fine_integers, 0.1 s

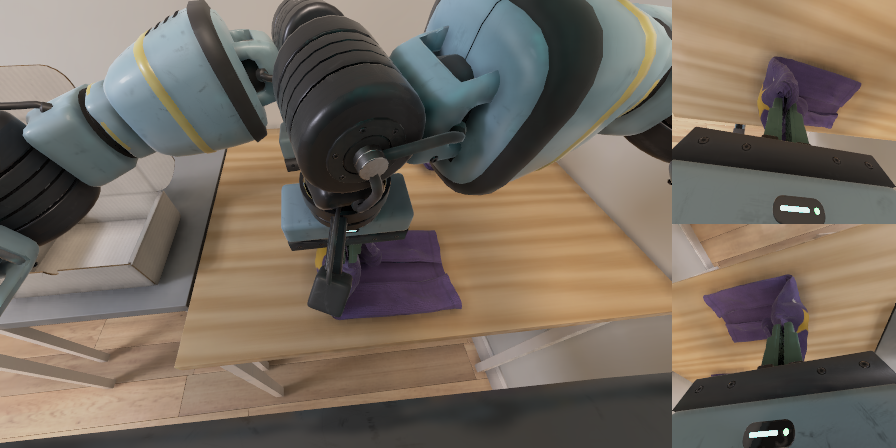R 377 -35 175, 15 -5 -99, 0 100 -6, 4. L 496 -28 158, -6 -10 -99, 2 -100 10, 7. Base. Head -5 52. Camera 204 -6 459, 61 -5 -79, -9 -100 0
37732,-3456,17546,-76,29878,-825,359,49607,-2831,15760,30435,210,-983,675,0,0,0,-880,9071

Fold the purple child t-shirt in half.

37681,-6305,17547,-165,29854,-295,61,49593,-5260,15862,30609,218,-963,780,0,-3,-1,-881,9068
